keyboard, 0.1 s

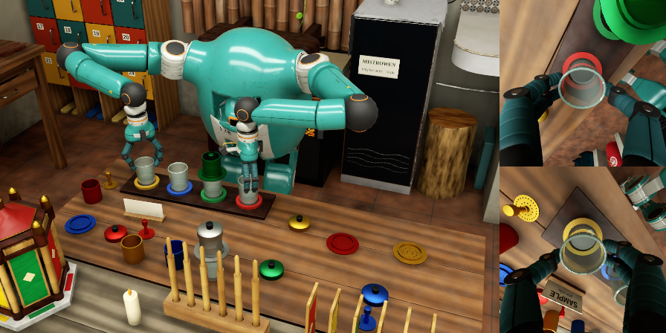R -348 877 1390, 0 100 -1, 89 1 45, 52, tips 0 -35 145, 12 35 146, -12 34 146. L -22 877 1281, -1 100 0, -14 0 99, 52, tips 0 35 145, 12 -35 147, -12 -34 146. Base. Camera 1723, -1 54 84, 100 2 0

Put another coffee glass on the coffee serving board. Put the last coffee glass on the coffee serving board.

R> r2 x1 thumb 0 -14 3 index 0 11 2 middle 0 9 2 L> r2 x1 thumb 0 15 3 index 0 -12 2 middle 0 -11 2
